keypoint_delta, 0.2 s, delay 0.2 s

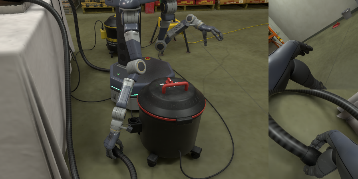R -108 954 862, 25 97 6, -70 22 -68, 44, tips 15 12 124, 23 71 126, 6 71 125, -10 40 65, -21 39 60. L 530 516 1450, 33 83 -45, -54 56 63, 96, tips 15 12 123, 21 -106 124, 4 -106 125, -13 -107 122, -28 -104 102. Camera 1015, -1 52 85, 100 1 0

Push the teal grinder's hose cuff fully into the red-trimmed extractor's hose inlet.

R500501501487504486515496513t503543487i498479493m499481492r500500497l500500497 L500500500
